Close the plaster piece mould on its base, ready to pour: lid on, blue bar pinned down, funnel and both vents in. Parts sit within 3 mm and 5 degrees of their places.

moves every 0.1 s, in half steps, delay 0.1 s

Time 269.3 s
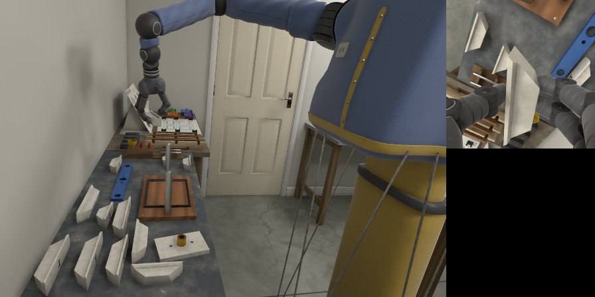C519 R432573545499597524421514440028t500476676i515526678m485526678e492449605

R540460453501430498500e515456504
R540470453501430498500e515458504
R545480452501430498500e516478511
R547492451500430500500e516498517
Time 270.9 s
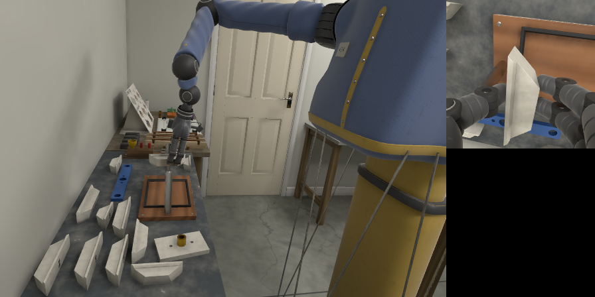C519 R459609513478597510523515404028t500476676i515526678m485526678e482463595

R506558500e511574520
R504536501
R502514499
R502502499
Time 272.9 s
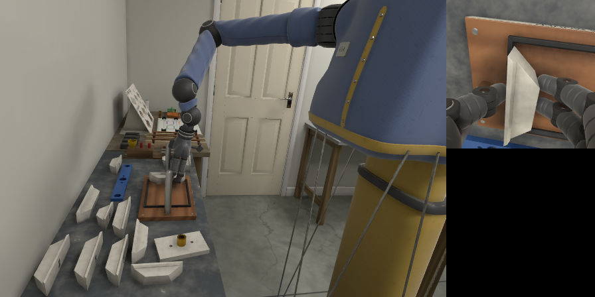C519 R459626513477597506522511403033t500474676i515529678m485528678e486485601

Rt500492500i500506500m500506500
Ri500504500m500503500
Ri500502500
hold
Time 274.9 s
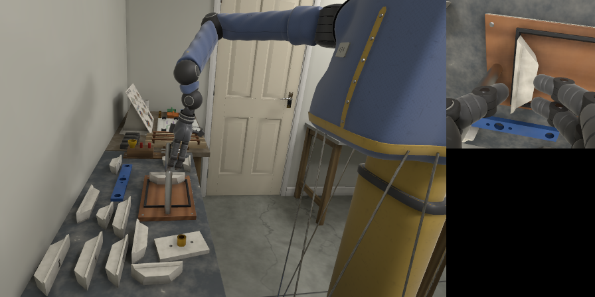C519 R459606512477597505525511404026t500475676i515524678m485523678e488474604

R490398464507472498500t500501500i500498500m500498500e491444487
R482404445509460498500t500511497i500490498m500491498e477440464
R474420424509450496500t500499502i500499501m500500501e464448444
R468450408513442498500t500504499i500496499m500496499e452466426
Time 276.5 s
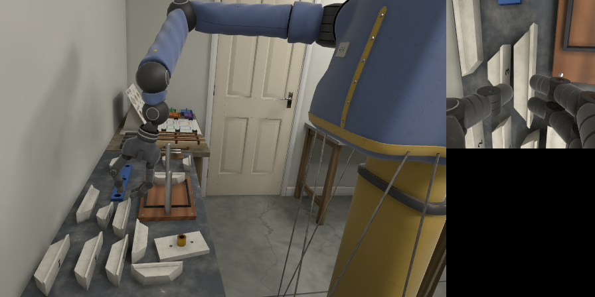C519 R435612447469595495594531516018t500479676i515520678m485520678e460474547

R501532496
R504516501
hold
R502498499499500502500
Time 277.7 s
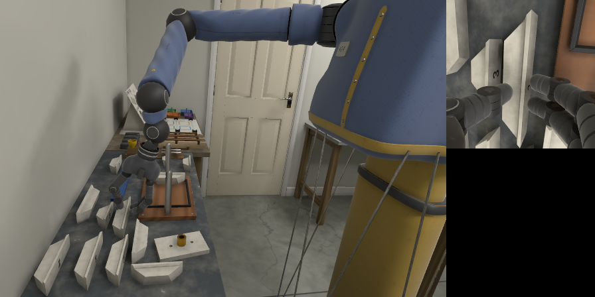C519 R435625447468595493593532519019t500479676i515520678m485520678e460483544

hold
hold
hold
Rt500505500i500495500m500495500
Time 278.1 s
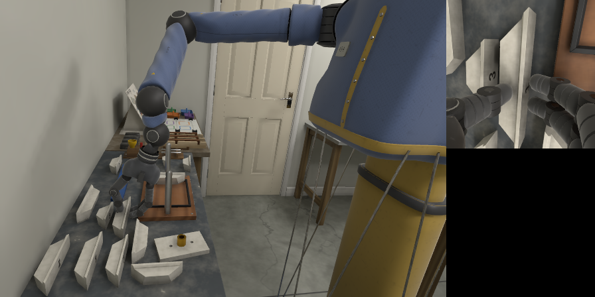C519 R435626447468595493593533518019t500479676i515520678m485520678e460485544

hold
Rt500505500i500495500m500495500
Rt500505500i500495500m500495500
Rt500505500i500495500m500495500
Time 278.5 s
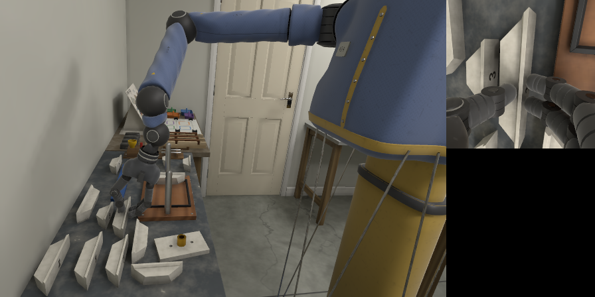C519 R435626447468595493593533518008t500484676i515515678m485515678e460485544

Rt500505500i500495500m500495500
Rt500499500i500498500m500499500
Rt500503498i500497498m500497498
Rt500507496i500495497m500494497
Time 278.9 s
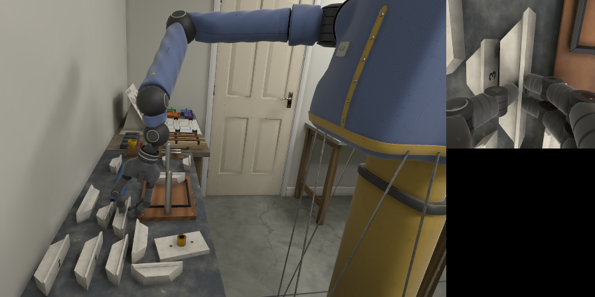C519 R435626447468595493593533518004t500486677i515512679m485512679e460485544

Rt500511496i500493497m500492497
R501498502m500493497
R501496511t500509496
R500496521e503494518
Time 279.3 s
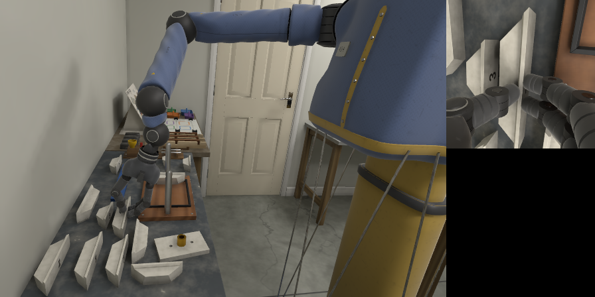C519 R435626447468595493593533519001t500488676i515512678m485511678e460484545

R498498529
R497496532
R497496532
R498498530
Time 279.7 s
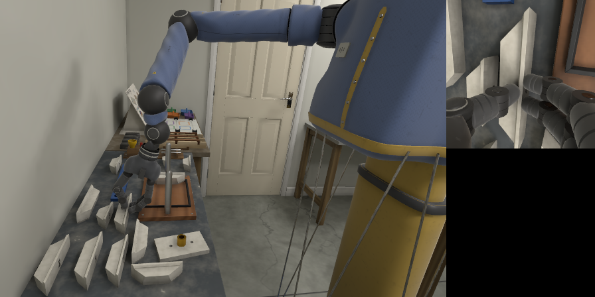C519 R434626454468594493593533519001t500488676i515512678m485511678e462483551

R498496529
R499496527
R499498525
R499496518
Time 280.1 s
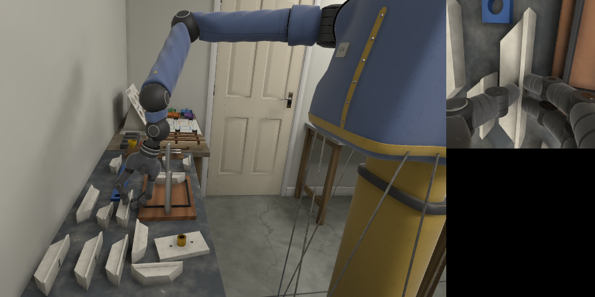C519 R433626460468595493593533519001t500488676i515512678m485511678e463483556

hold
hold
hold
Rt500504499i500496499m500496499
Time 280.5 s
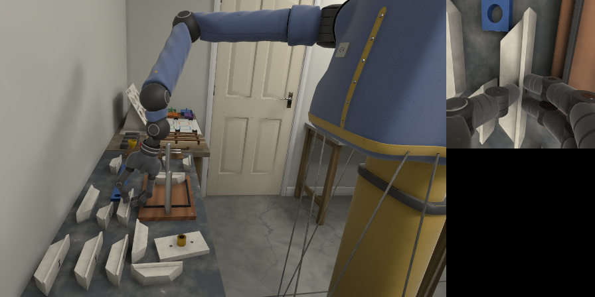C519 R433626461468595493593533519001t500488676i515512678m485511678e464483558

Rt500499500i500499500m500499500
Rt500498500i500501500m500502500
Rt500497500i500503500m500503500
R502498499t500497500i500504500m500504500
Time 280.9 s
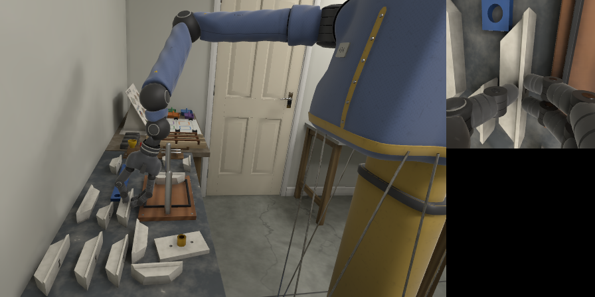C519 R433626461468595493593533518004t500486676i515513678m485513678e464483558

Rt500494500i500507500m500507500
hold
Rt500496500
hold
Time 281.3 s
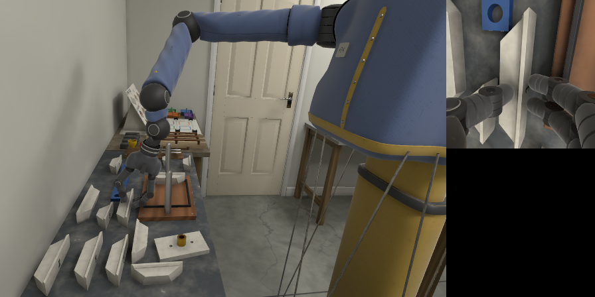C519 R433626461468594493593533518016t500480676i515519678m485519678e464483558

hold
R502490499t500499500
R502478499
R502468499e500480506
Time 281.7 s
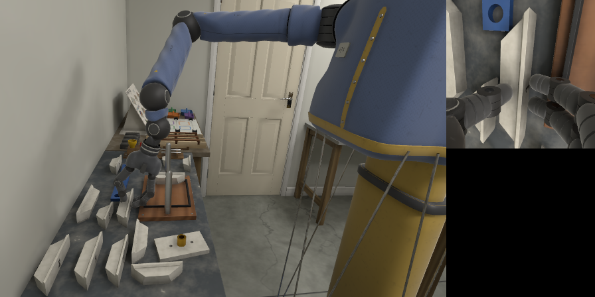C519 R433625461468594493593533518019t500479676i515520678m485520678e464482558

R502466499e500480506
R502472499e501484502
hold
hold
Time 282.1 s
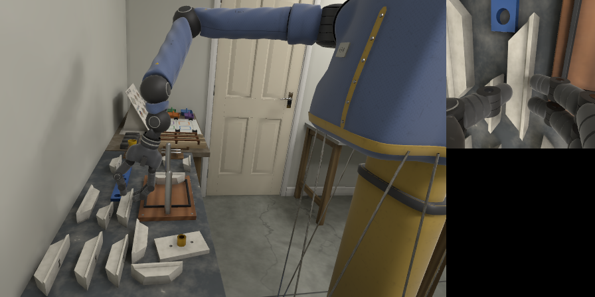C519 R433620461468594493593533519019t500479676i515520678m485520678e464478559

hold
hold
R496488499t500492500i500508500m500508500
R484478499t500485500i500514500m500514500
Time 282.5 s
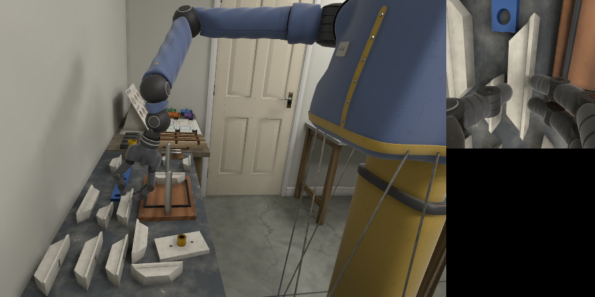C519 R433620461468595493593533519020t500478676i515520678m485520678e464478559

R456474500501502498500t500487500m500513500
R430476499501502496500
R404482500501500496500e494490486
R390488500501500496500e492496477
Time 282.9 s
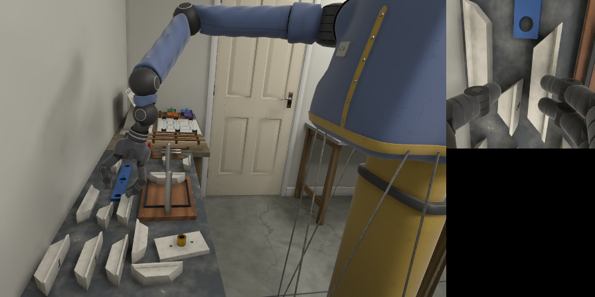C519 R422615462470595493593531518047t500464676i515534678m485534678e464475559

R396498501501500496500e492504471
R415504499501500496500
R446514501
R473512499
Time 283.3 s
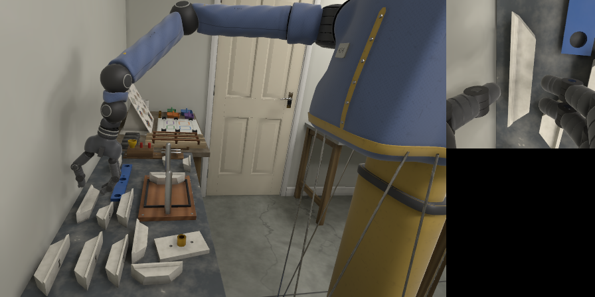C519 R401616462474596494595527518048t500464676i515534678m485534678e462475553

R494510500
R500500500
hold
hold
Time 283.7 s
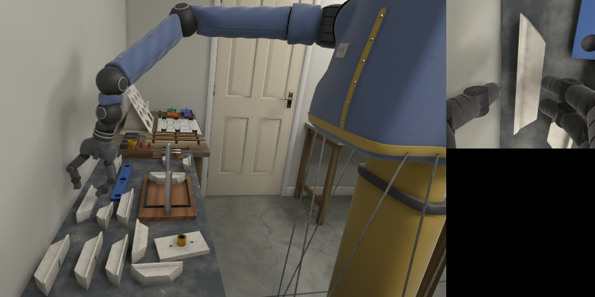C519 R398618462473596494594527518048t500464676i515534678m485534678e461477551

R502510499
R504524499
R504538499
R502544499
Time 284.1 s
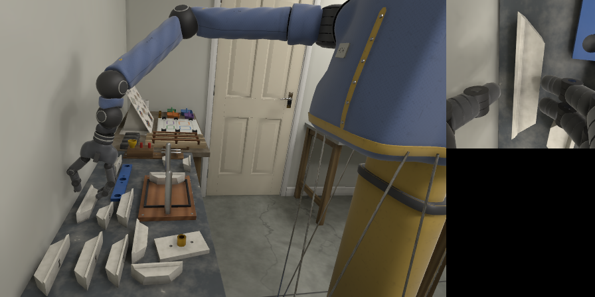C519 R399622462473596494594528518048t500464676i515534678m485534678e461479551

R502540499
R502526499
R504512499
hold
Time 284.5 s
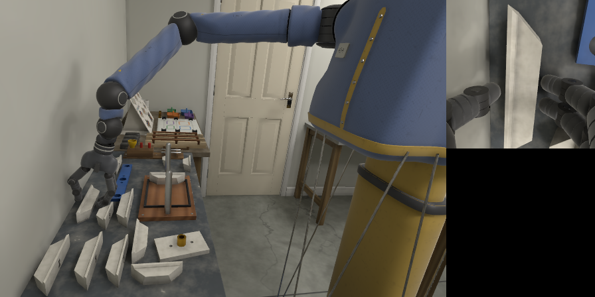C519 R398630463473596494594527518048t500464676i515534678m485534678e461484549

R502496499
hold
Rt500504500i500495500m500495500
Rt500505500i500494500
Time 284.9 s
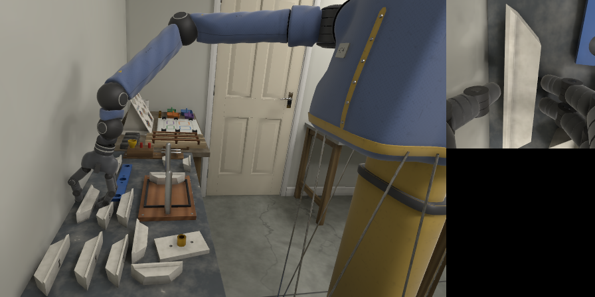C519 R399630463473596494594528518048t500464676i515534678m485534678e461485549

Ri500494500m500494500
Rt500505500i500494500m500494500
Rt500505500i500494500m500494500
Ri500494500m500494500
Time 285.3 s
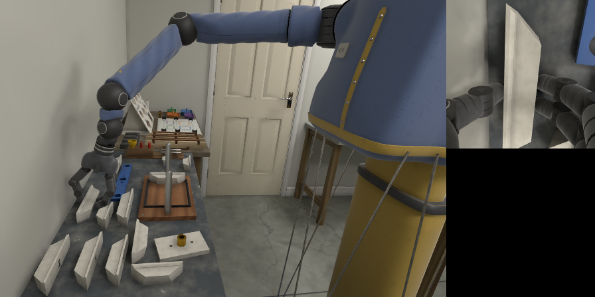C519 R399630463473596494594528518034t500470676i515527679m485527678e461485549

Rt500501500i500498499m500499499
Rt500510497i500492497m500492497
Rt500521492i500485494m500485494
Rt500527489i500479492m500480493
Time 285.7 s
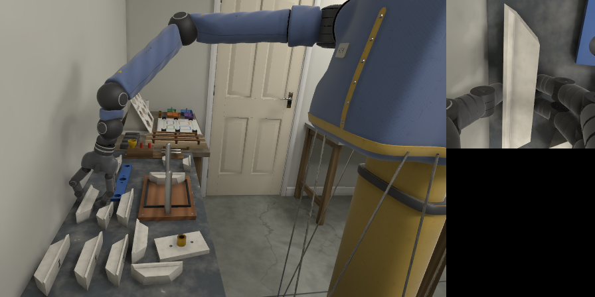C519 R399630463473596494594528518031t500472676i515525678m485525678e461485549

R502494499m500480493
R502486499i500478492m500479493
R504474499e499484502
R513454504
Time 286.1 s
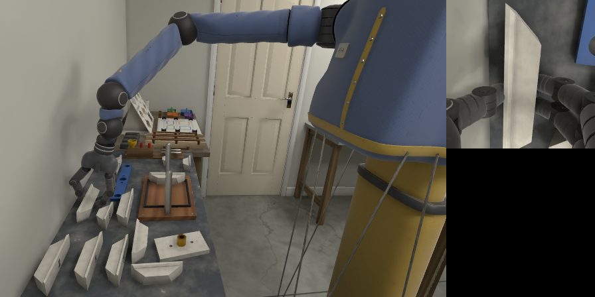C519 R399629463473596494594528518028t500474676i515525678m485525678e461485549

R526438512
R551432527
R570434541
R584442549e523460571
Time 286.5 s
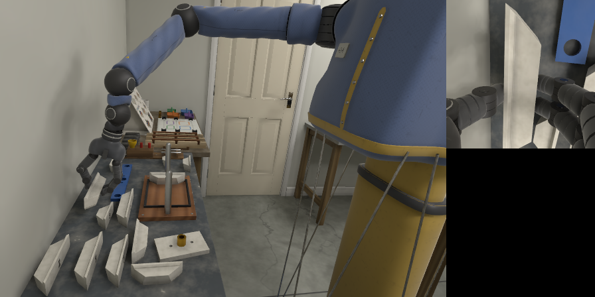C519 R406617467473596494594528518028t500474676i515525678m485525678e463477556

R592450551
R593460552
R597472553
R595480552e531486565
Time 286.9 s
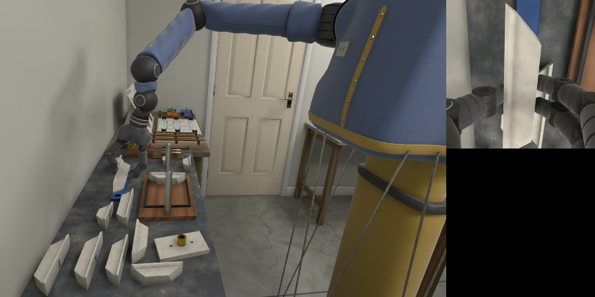C519 R424608478472596494594528518028t500474676i515525678m485525678e469469572

R593490552
R579506543
R558520531
R534526518
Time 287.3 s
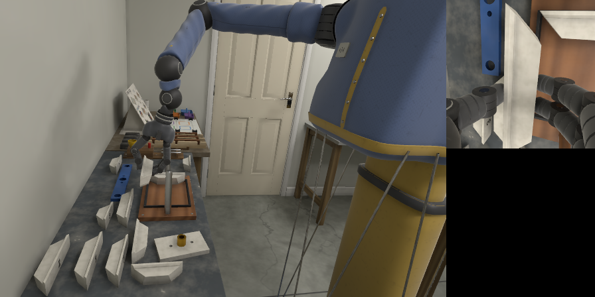C519 R442608488472596494594528518028t500474676i515525678m485525678e475468585

R515522506
R506512500
R502502499501500498500
hold
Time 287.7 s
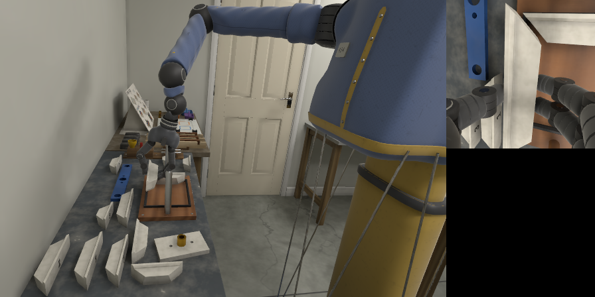C519 R445612490473596494594528518028t500474676i515525678m485525678e476471587

hold
R502504499501500496500
R499516498502502494500
R499532498e491516487
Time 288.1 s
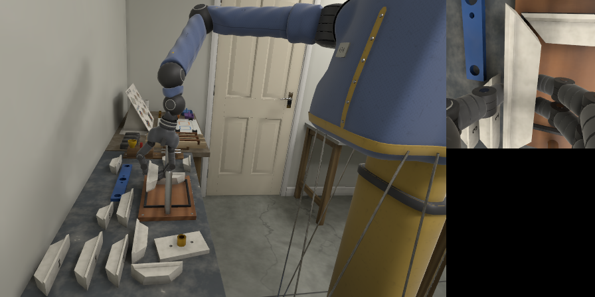C519 R445613490475597495595525518028t500474676i515525678m485525678e476472586

R502544499501500498500
R506542500
R506532500e506542508
R507522498e509544511
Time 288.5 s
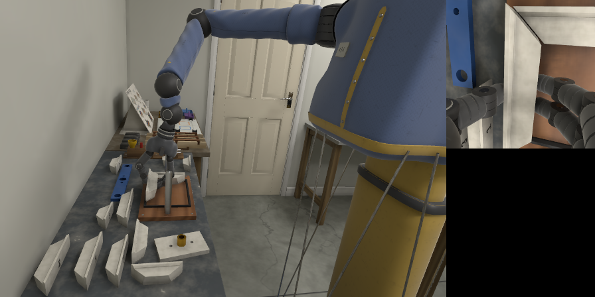C519 R445623490477597495595524518028t500474676i515525678m485525678e475478584

R502514499e510538515
hold
R502500499
hold
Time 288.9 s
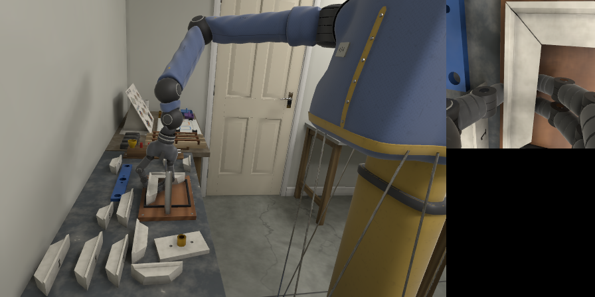C519 R445626490477597495595524518028t500474676i515525678m485525678e476483585

hold
Rt500513496i500489497m500489497
Rt500501500i500499500m500499500
Rt500499500i500501500m500501500
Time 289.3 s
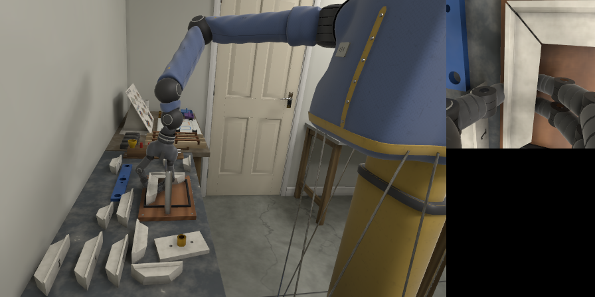C519 R445626490477597495595524518029t500474676i515525678m485525678e476483585

Rt500498500i500503500m500503500
Rt500497499i500503499m500503499
Rt500493500i500508500m500507500
Rt500493500i500507500
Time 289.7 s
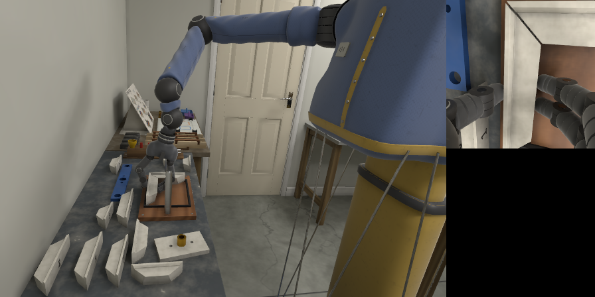C519 R445626490477597495595524518036t500470676i515528678m485528678e476483585

Rt500496501i500505500
hold
hold
R502492499
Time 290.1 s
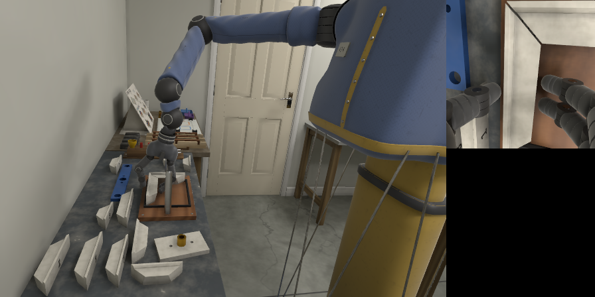C519 R445626490477597495595524518047t500464677i515534678m485534678e476483585

R502480499
R502466499
R502452499
R496450505
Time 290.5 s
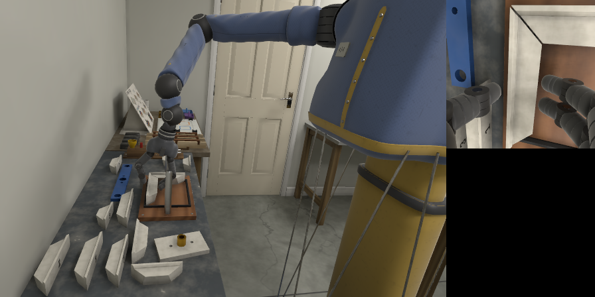C519 R445621490477597495595524518047t500465677i515534678m485534678e476481586

R484460518499500498500
R469474537494498492500
R451480555488498484500e540486565
R436482573481496478500
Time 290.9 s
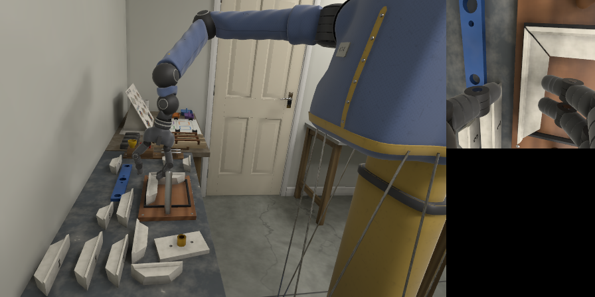C519 R440614495480598492596521518047t500465677i515534678m485534678e480477592

R424484584477496477500
R420488590478496475500e535498543
R419490589478496475500
R417492589479496477500
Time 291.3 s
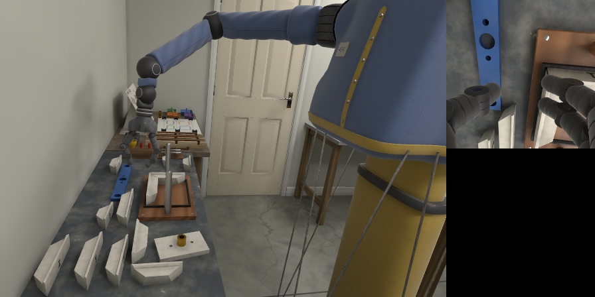C519 R424612513498597477598506519047t500465677i515534678m485534678e488475604

R420494590481496480500
R420498590481496480500
R423500588483498481500e456516444
R421504588487498486500
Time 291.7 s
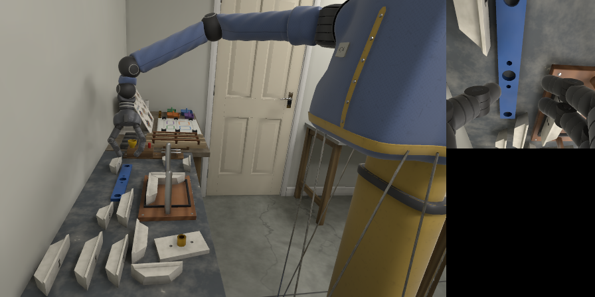C519 R407611532515591462597494522047t500465677i515534678m485534678e487477603

R422508586494498492500
R432518578
R445526563500500500500
R463530542
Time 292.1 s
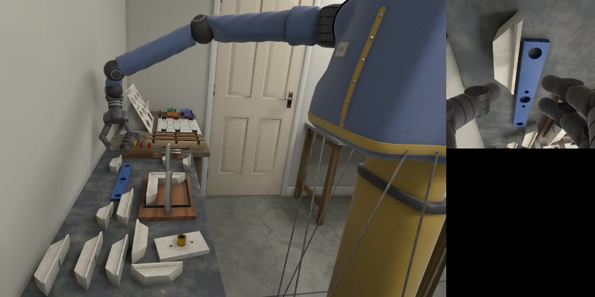C519 R390615551521588457597489524047t500465677i515534678m485534678e475483585

R484528520
R496518505
R504508499
hold
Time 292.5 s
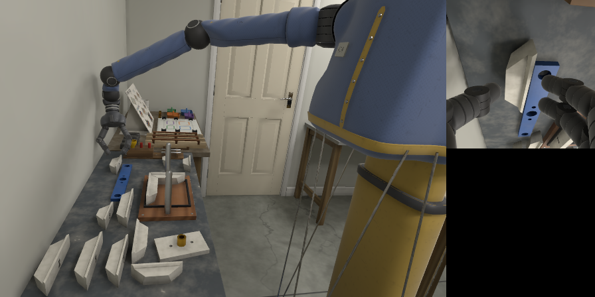C519 R387620554520588457597489524047t500465677i515534678m485534678e473487580

hold
hold
hold
hold
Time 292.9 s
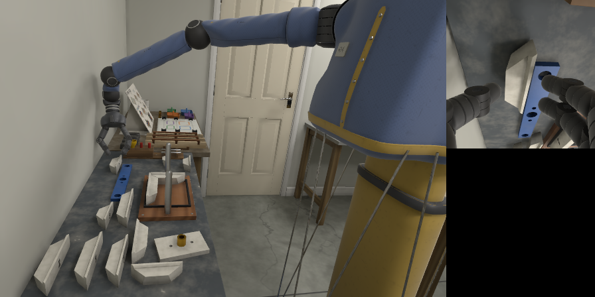C519 R387620554520588458597489524047t500465677i515534678m485534678e473487580

hold
R507496498
hold
hold
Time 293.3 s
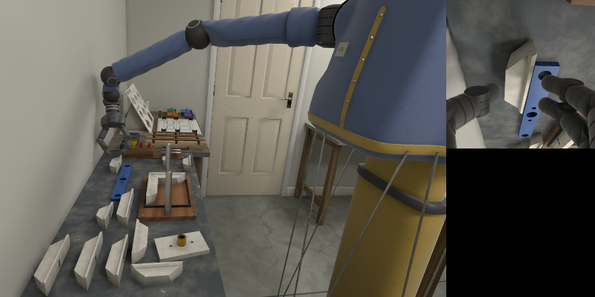C519 R387620554520588458597489524047t500465677i515534678m485534678e473487580

hold
R502506501
R502518501
R504532499
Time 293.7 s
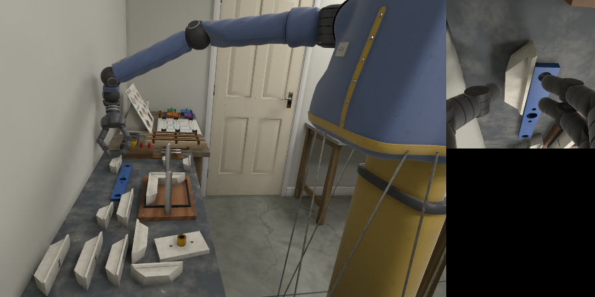C519 R387622554520588458597489524047t500465677i515534678m485534678e473488580

R504538499
R504536499
R502522499
R505510497
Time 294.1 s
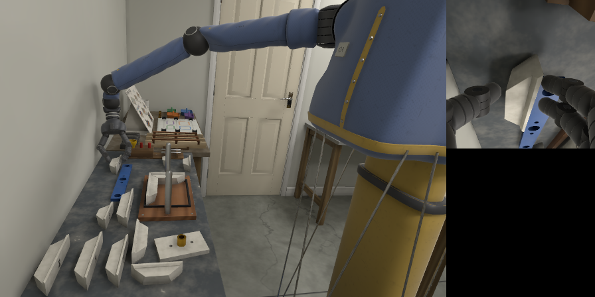C519 R387630554521588458597489524047t500465677i515534678m485534678e472494576

hold
hold
hold
hold
